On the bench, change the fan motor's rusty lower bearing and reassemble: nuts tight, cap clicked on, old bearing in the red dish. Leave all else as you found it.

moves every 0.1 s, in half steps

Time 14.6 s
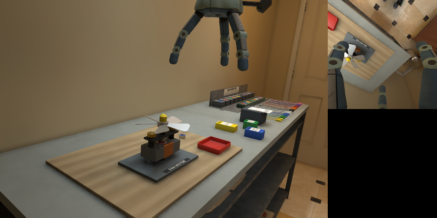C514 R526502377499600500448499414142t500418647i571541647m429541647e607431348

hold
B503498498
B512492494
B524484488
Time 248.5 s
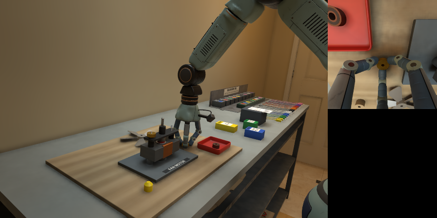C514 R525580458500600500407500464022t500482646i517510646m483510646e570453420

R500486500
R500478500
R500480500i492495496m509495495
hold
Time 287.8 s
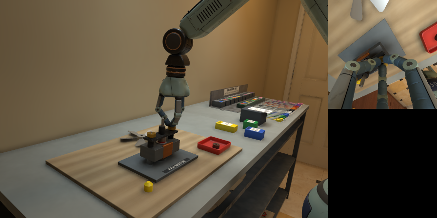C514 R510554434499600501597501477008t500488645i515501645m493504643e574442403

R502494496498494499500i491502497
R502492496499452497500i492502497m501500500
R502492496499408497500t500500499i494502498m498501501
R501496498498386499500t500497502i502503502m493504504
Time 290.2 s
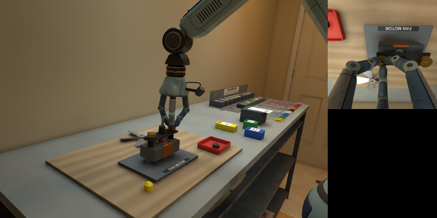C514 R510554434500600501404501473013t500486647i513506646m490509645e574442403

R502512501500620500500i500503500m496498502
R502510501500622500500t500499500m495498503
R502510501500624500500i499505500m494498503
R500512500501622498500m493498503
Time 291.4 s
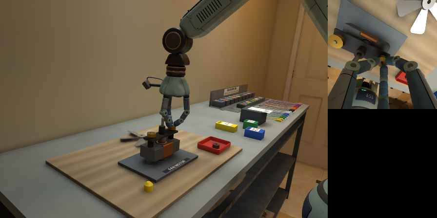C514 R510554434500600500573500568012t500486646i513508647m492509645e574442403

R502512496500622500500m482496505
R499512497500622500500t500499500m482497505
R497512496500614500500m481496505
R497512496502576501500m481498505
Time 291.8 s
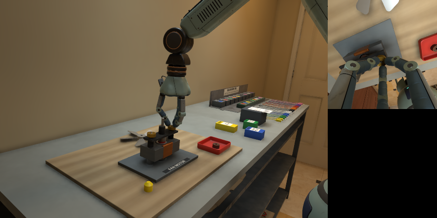C514 R511554434500600500599500489012t500485647i512507646m489507645e574442403

hold
R495512497500506500500m480497505
Rt500501500m480497506
Rm479497506
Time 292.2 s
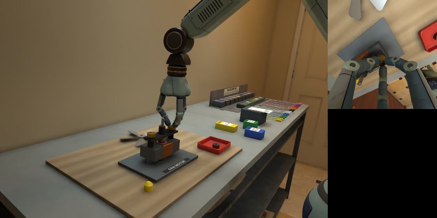C514 R511554434500600500597500477013t500484647i512507646m490508645e575442403

R495504497
R495498497500494500500t500501500m478497506
R496498498500454500500m483499504
R500494500500410500500m509502498
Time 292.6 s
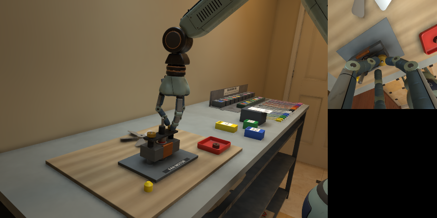C514 R510553434500600500600500492024t500485647i513508646m470504651e575441402

R500496500498388499500m515502496
R500500500498380499500m515502496
R500502500498382499500
R500500500498382499500
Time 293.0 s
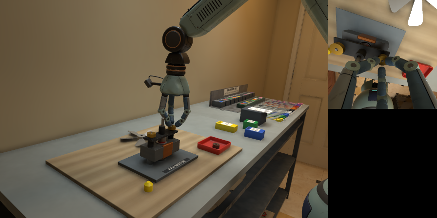C514 R510553434501600500572500570015t500485647i513508646m485507647e575441403

R500500500498380499500
R500500500500382500500
R500502500497382501500
R500500500498382499500
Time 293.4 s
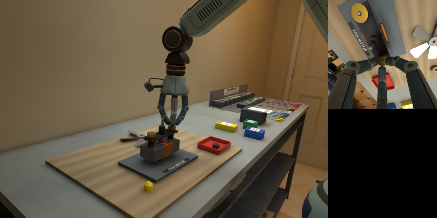C514 R510553434501600500502500600014t500485647i513508646m486507647e575441403

R500500500498382499500
R500500500498380499500
R500502500498382499500
R500502500500382500500
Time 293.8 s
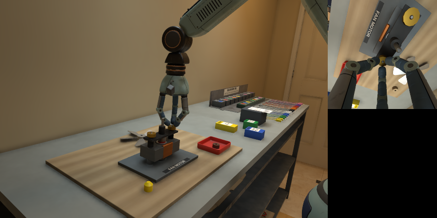C514 R510553434501600500417501556014t500485647i513508646m486507647e574442403

R500500500500380500500
R500500500498380499500
R500500500498382499500
R500500500498382499500
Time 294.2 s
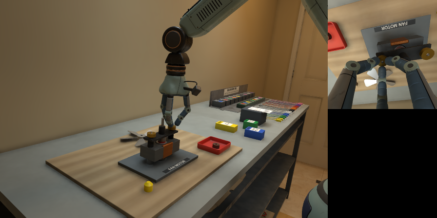C514 R510553434500600500404501472014t500485647i513508646m486507647e575441402

R500500500500380500500
R500502500500390500500
R500510500501430498500
R500516500501484498500
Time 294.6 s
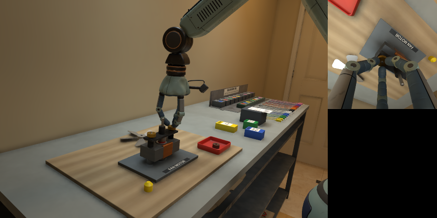C514 R510554434500600501448501415014t500485647i513508646m487507646e574441402

R503516499500544500500
R503514499500594500500
R503514499500616500500m498501502
R502512501498622499500t500499500
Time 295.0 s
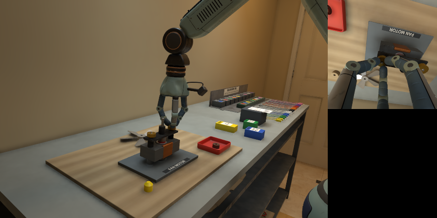C514 R510554434500600501411500454011t500486646i513506646m491509645e574442402

R502512501498620499500i500502501m495499503
R502512501501620498500t500498501
R504512500501620498500i500502501m492499504
R502514501500624500500t500498501i499504501m491498504
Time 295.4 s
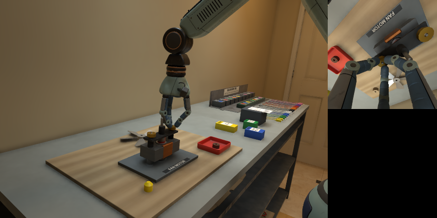C514 R510554434500600500408500539013t500485647i514505647m493512645e574442403

R501514503501622498500i498505500m490498504
R504512502501622498500t500500499i499505501m489497505
R504512500500624500500t500501500m487497505
R504512500500620500500t500501500i499504501m485497506
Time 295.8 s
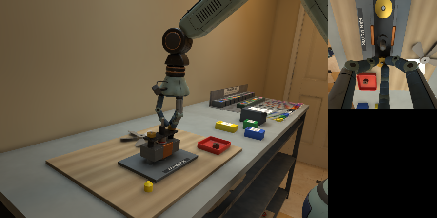C514 R510554434500600501472499596013t500485646i513508647m494511644e574442403

R504512500498622499500m484497505
R504512497498622499500m482497506
R504514497500624500500i499500499m481497505
R502514496500622500500i500499499m480496505
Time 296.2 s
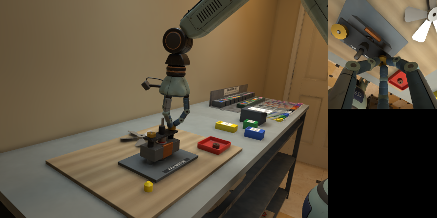C514 R510554434500600500557500582012t500486646i512511647m492508645e574442403

R501514498500620500500i500498499m479497505
R499514497500624500500i501498500m479497506
R499514497500622500500t500499501i501498500
R497514496500614500500m480497506
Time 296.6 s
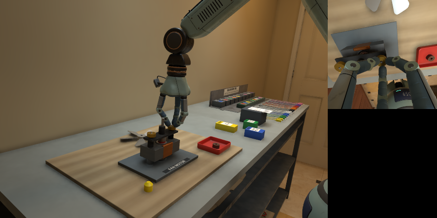C514 R511554434500600500600500509013t500485647i513508647m489507645e575442403

R497514496501574498500m480498506
R496514498501528498500m479497506
hold
R496516498
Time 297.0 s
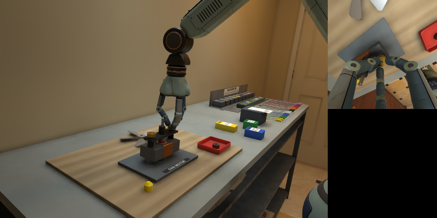C514 R510554434500600500597500477021t500487646i513508647m474504650e574442403

R501510498t500498501m507502498
R501490498t500497501m515502496
R501474498t500497501m516502496
R498474499m509501497
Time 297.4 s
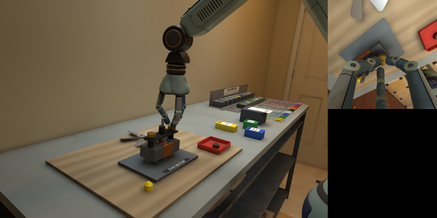C514 R510552434500600500597500477018t500485647i513508647m480506649e576441402

Rt500501500
R500500500t500501500
hold
Rt500499500m500501500
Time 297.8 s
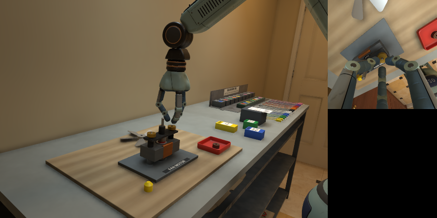C514 R510550434500600500597500476014t500485647i513508647m487507647e576440402

Rt500490503i508505503m492505503
Rt500470507i526515506m474516506
Rt500450504i537521505m454527503
Rt500450499i546527498m452528498
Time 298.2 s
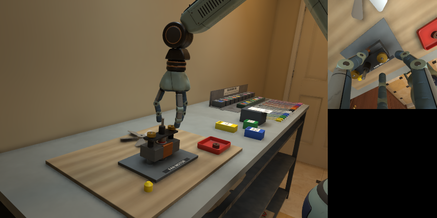C514 R510550434500600500597500476084t500448653i540523653m456526653e576440402

Rt500466495i532518496m464521494
Rt500479494i524514494
Rt500490497
Rt500495498
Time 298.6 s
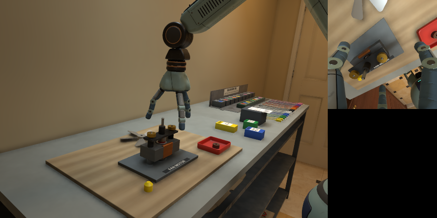C514 R510550434500600500597500476142t500420648i569540648m430541647e576440402

Rt500497499
R499502502500494500500t500504500i496497500m505497500
R490506515500460500500t500514500i490494500m510494500
R478510529500422500500t500512500m510494500
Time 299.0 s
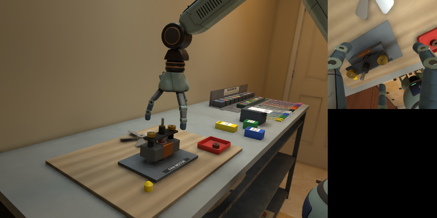C514 R509551436500600500600500497130t500427648i564537647m436537647e575441403

R472514537500400500500t500509499i491495499m509495499
R472518537500394500500t500505499i491495499m509495499
R471520539499392502500t500505500i491495500m509495500
R473520540499390502500t500505500i490494500m510494500
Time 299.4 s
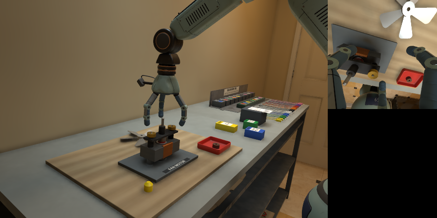C514 R503554443500600500579500561111t500435647i554531647m446531646e569447408

R473520540500388500500t500507500i489494500m511494500
R471520539500388500500t500508500i490494500m510494500
R471522539500390500500t500508500i490494500m510494500
R472522537500392500500t500508500i490494496m510494496
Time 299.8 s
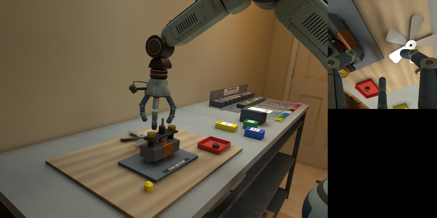C514 R496559453500600500498500600085t500444647i541524647m459524647e563455413

R472522537500388500500t500508500i490494492m510494492
R471522539500388500500t500508500i489494488m512493487
R473522540500390500500t500510497i490494489m510494489
R473522540500390500500t500512493i496498494m503498494
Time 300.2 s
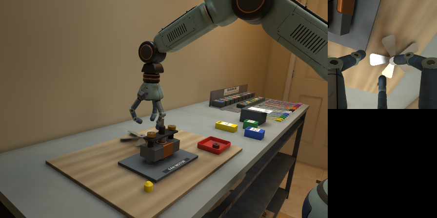C514 R490564461500600500424500566056t500455645i528516634m473516634e557464418

R472522537500390500500t500512490i497498497m503498498
R473524536500390500500t500512488i498499499
R474524534500394500500t500509495i499500500m502499499
R477522531500408500500t500501502i496498498m506497498
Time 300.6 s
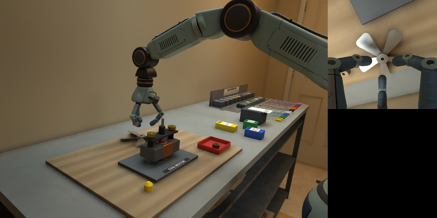C514 R485568468500600500400500501045t500469634i526515633m474515633e553475423

R487514521500442500500t500498502i499499500m501500500
Rt500500497
R500500500501498503500t500503495m498501501
Rt500500498i499500500m499500500
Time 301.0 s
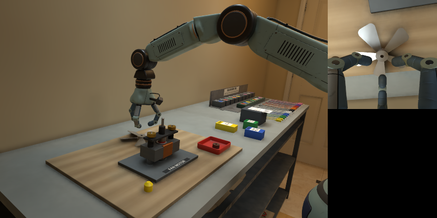C514 R483570470499600500403499475042t500469633i525514633m476514633e551479425

R500500500500500500500t500501499i496498498m503498498
Rt500502500i500501500m499500500
Rt500501499i498499499m502499499
R500502500t500505497i496498498m504498498
R501520498t500501500i501501501m499501501
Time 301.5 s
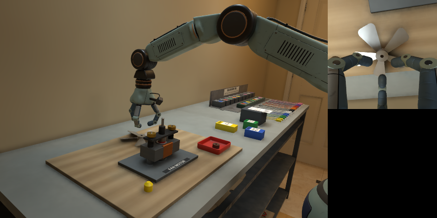C514 R483570470500600500403500475040t500470633i523514632m477513632e551479425

R503538499500502500500
R502542501t500499501
R500538500
R500530500i501500500
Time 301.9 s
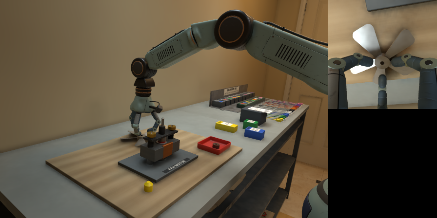C514 R483578470500600500403500476040t500472633i524514633m476514633e550482426

R500522500
R500512500
hold
hold
R500502500t500505500i496497500m504497500
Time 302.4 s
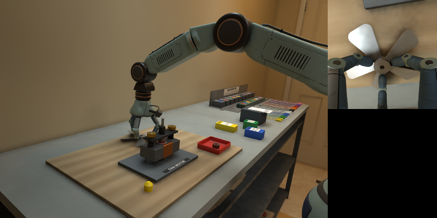C514 R483581470500600500403500476041t500471632i524514633m476514633e550484426

hold
Rt500505500i496498500m504497500
Rt500503500i495498500m504498500
Rt500502500i495498500m504498500
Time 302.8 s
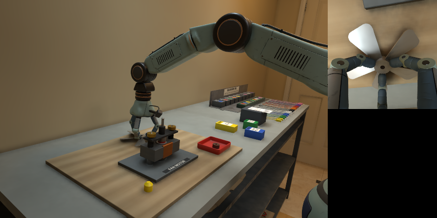C514 R483582470500600500403500476031t500477632i520512633m480511633e550484426

Rt500503500i500500499m504498500
Rt500500499i497498498m503499498
Rt500501498i495497496m504498497
R500498500
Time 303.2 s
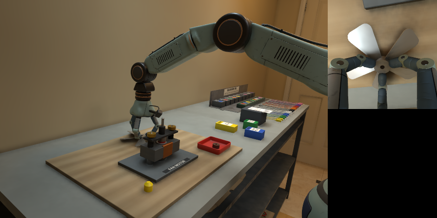C514 R483582470500600500403500476028t500477632i519511632m482510632e550484426

R500492500i495498498
R500486500i497498499
R500480500t500503499i497498499
R500482500t500504499i495497498m505497498
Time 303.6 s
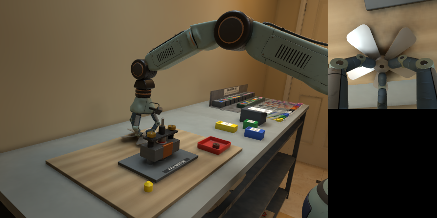C514 R483579470500600500403500476027t500477632i518510632m482510632e550483426

R500490500t500505498i494497497m506496497
Rt500506498i493496497m507495497
R500498500t500506497i492496496m507495496
Rt500507496i491495495m508494495
R500484500m509494494
